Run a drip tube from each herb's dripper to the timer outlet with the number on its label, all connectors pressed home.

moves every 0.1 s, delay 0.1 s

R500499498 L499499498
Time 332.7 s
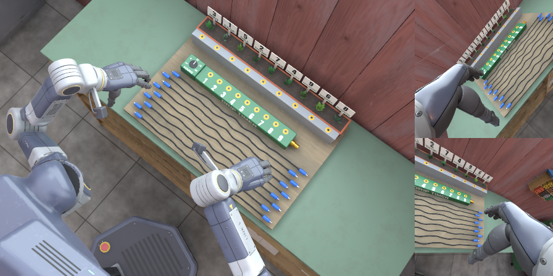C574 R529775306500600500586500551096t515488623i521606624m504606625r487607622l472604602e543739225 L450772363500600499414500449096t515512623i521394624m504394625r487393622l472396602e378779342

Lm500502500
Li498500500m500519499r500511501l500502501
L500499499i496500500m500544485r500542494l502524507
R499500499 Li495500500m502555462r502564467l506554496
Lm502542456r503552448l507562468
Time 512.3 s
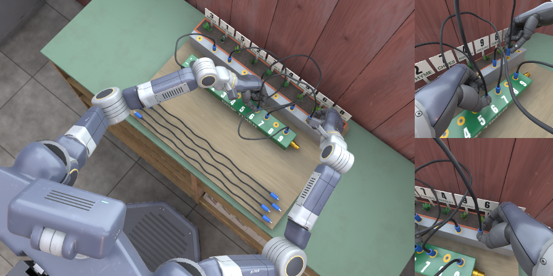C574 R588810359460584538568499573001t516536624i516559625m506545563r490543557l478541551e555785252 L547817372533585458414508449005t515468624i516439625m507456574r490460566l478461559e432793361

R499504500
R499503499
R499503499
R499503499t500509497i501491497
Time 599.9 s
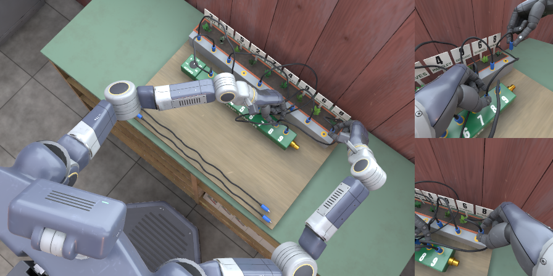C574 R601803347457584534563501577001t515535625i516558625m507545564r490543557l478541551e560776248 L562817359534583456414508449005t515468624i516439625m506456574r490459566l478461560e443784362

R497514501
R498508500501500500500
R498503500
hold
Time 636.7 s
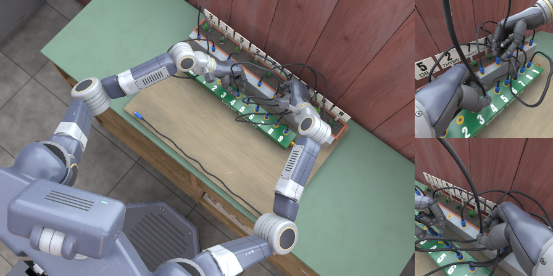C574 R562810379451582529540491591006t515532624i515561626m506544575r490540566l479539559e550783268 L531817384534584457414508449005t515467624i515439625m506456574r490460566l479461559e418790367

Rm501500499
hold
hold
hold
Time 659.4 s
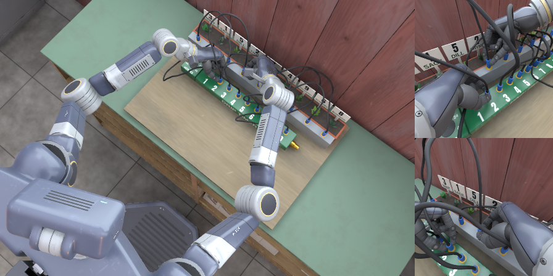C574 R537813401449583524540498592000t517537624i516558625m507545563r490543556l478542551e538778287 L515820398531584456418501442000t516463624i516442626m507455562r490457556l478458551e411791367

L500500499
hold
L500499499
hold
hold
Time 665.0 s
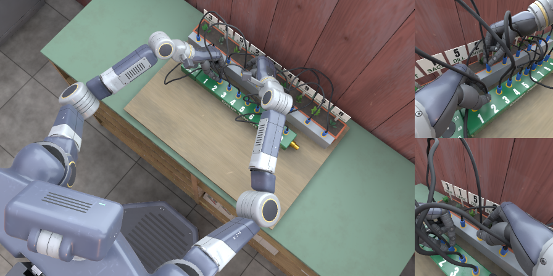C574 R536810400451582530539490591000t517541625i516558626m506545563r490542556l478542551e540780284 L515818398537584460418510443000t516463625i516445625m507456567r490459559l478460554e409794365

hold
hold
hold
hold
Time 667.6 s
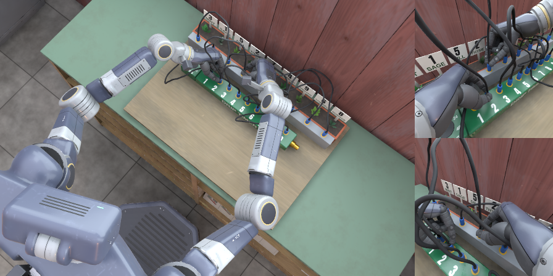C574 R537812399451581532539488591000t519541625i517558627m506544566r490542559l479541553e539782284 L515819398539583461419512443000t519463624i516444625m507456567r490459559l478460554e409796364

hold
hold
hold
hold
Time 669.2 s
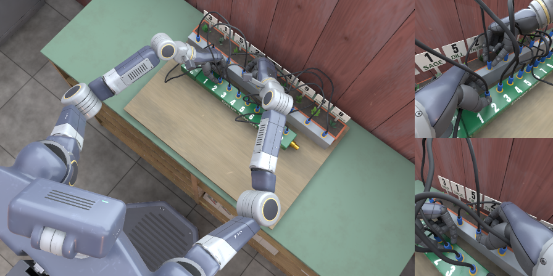C574 R538813400451583528539492592006t514531625i516561625m506544574r490541564l479539556e539781284 L516821398536584460418508443007t515469625i516439625m507456570r490459564l479461558e409796365

R502487494t500501500r500499501l500500505e505494498 L491479506t500498499m499500502r500501501l500500501
R508482493t501502500r500499501l500501505e507491496 L489474511t501498500i500501500m500500502
R515474490e509489495 L486467515m500500502
R520467487l500501500e511485495 L483462517
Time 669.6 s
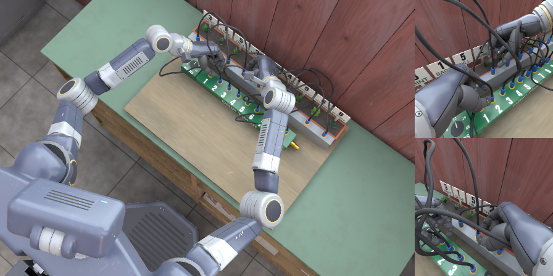C574 R539807399451582528539492592006t514531624i516561626m506543574r490541566l479539562e542779283 L513812401537584460418509443006t514468624i516439626m506456573r490460566l479461560e407791368

R522462485t501501500 L481459518
R522459484l500500498 L481457518
R523459483l500500498 L481457518
R523459483t500496500i499504499 L481457519t500504500i499496500
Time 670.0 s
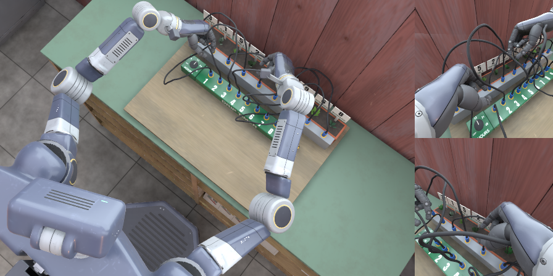C574 R548791393451582529539491592004t515533624i516561626m506543574r490540566l479539562e547772280 L505794410537584460418509443004t515467625i516439626m506456574r490460566l478461560e405781372

R523459482t500488500i499512499 L481457519t500512500i499488500e501468510
R522459482t500487500i499513499 L481457519t500513500i499487500
R521459481i500510500 L481456519500499500500i500490500
R519459481 L481457518
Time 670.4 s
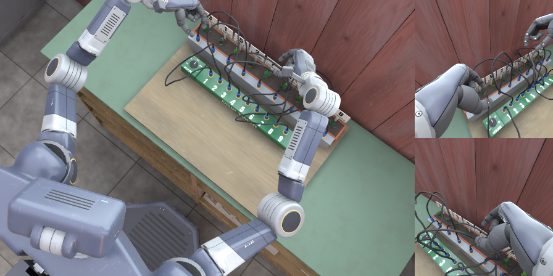C574 R559773386451582529539491592018t515524624i515570625m506544574r490540566l479539560e551762278 L496774419537584460418509443018t515476625i515430626m506456574r490460566l478461560e405768376

R516463479e506474495 L480460513
R510467478 L480465506
R500474475 L478472496
R491480473 L477479487
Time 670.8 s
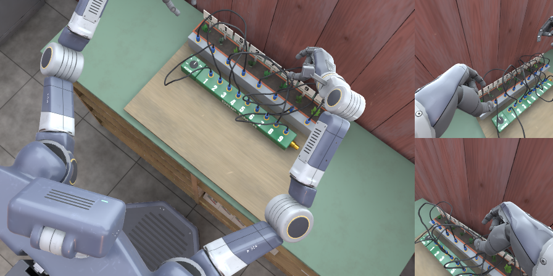C574 R566756378451582529539492592024t515519624i515574625m506544574r490540566l479539560e554752274 L488757425537584460418509443025t515480625i515426626m506456574r490460566l478461560e406755378

R485487473 L478485480
R483492476 L481491478e478505497
R486496483 L486495482
R491498489 L491498488
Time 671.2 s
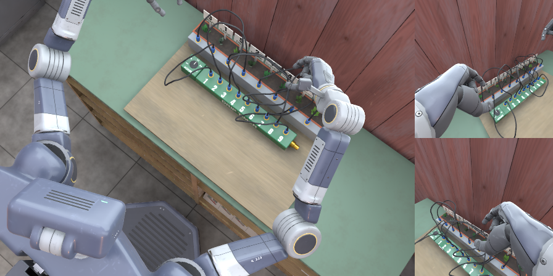C574 R560750367451582529540491591025t515519624i515574625m506544574r490540566l479539560e558755265 L478750418537584461419509443025t515480625i515426626m506456574r490460566l478461560e397756377

R496499494
L499500498
hold
hold
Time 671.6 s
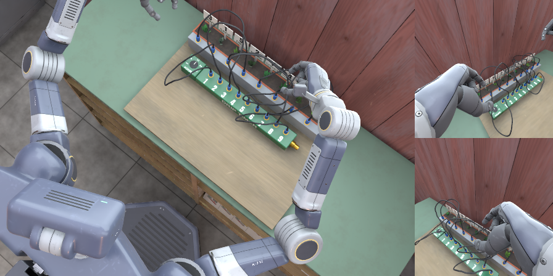C574 R558749364451582529539491592025t515519624i515574625m506544574r490540566l479539560e559756263 L476749415537584460418509443025t515480625i515426626m506456574r490460566l478461560e394757376

hold
hold
hold
hold
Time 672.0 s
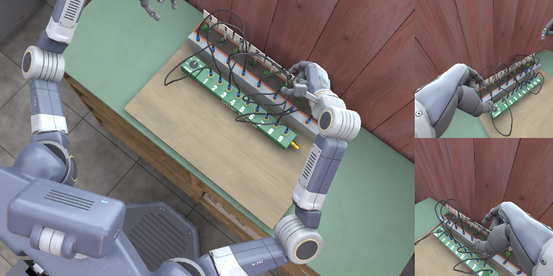C574 R558749364451582529539491592025t515519624i515574625m506544574r490540566l479539560e559756263 L476749415537584460418509443025t515480625i515426626m506456574r490460566l478461560e394757376

hold
hold
hold
hold
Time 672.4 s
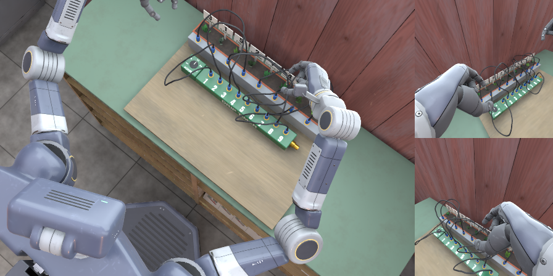C574 R558749364451582529539491592025t515519624i515574625m506544574r490540566l479539560e559756263 L476749415537584460418509443025t515480625i515426626m506456574r490460566l478461560e394757376

done
